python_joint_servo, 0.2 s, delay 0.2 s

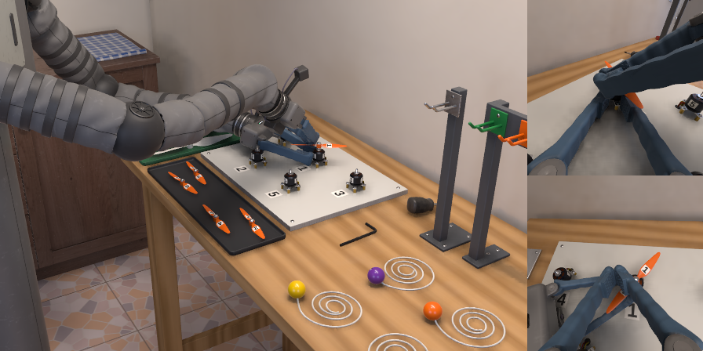R joints 67 0 -79 63 -144 51 8, 694 195 888, 51 53 -68, 72 -69 0, 0. L joints 18 30 -28 89 -131 19 -25, 692 181 850, 85 -47 -22, -48 -88 0, 17. Camera 608 -1241 1520, -1 89 -45, 100 1 -1
right.servo_j([1.170, 0.003, -1.378, 1.093, -2.512, 0.885, 0.134])
right.gripper.move(0.000)
left.servo_j([0.316, 0.527, -0.481, 1.560, -2.283, 0.333, -0.430])
left.gripper.move(0.017)

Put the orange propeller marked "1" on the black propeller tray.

right.servo_j([1.175, 0.102, -1.377, 1.249, -2.542, 0.940, 0.172])
left.servo_j([0.334, 0.525, -0.497, 1.538, -2.263, 0.321, -0.440])
left.gripper.move(0.013)
